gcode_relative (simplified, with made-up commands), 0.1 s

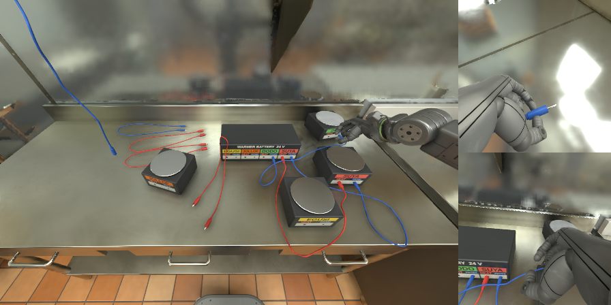R 560 -356 210, 21 51 -84, 94 -34 3, 8, tips 15 24 90, 15 54 92, 6 36 62, -8 34 55, -18 33 50. L 512 329 933, 80 -42 43, -42 -90 -10, 2, tips 14 -28 90, 16 -47 92, 5 -38 54, -8 -35 48, -18 -35 44. Base. Head 0 45. Camera 134 -1 565, 71 0 -71, 0 -100 0

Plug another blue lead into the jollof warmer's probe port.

T1 G91 G1 X0.3 Y0.3 Z0.0 A0.0 B0.0 C0.0 S9.0
T2 G91 G1 X0.4 Y0.5 Z-0.2 A0.0 B0.0 C0.0 S0.0
M100 (base) 2.6 28.5 0.0
